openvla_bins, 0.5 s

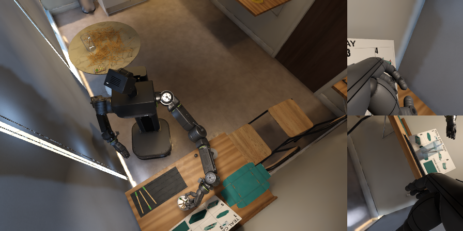R -392 302 1415, 10 78 62, 83 27 -48, 81, tips 13 -10 103, 18 89 104, 3 90 105, -11 90 102, -24 88 86. L 63 482 998, -88 27 39, -7 -89 46, 5, tips 15 -26 91, 16 -51 92, 6 -37 57, -8 -35 50, -18 -34 45. Base. Camera 2205, 0 -42 -91

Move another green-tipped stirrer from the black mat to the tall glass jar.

128 128 128 128 128 128 255 128 128 128 128 128 128 128 128 128 128 128 128 128 128 128 50 106 125 106 196 131 33 128 127 127 128 128 128 128 128 130 128 128 130 129 129 130 128 128 128
